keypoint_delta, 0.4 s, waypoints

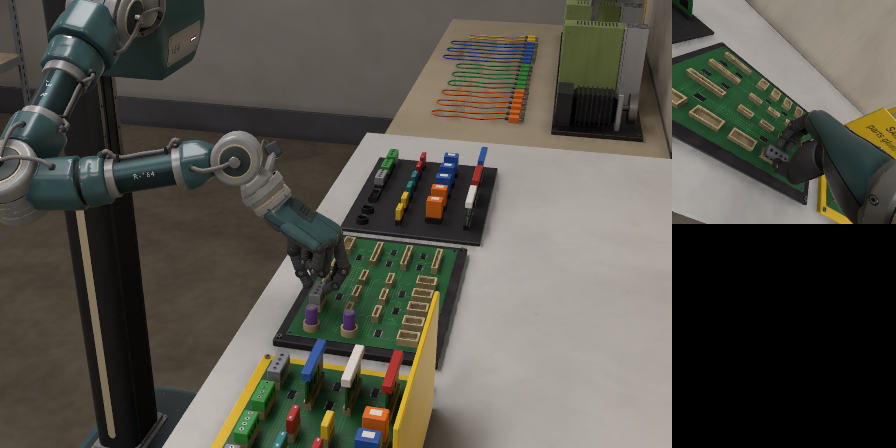R -26 643 1124, 4 100 -2, 97 -4 -25, 16, tips 15 31 124, 23 62 125, 5 62 125, -10 43 56, -22 42 51. Base. Camera 697, 0 44 90, 100 0 0

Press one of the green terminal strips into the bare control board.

R526491599477501506521499495t500489501i500511501m501512500r500496508l501497507 B500500500
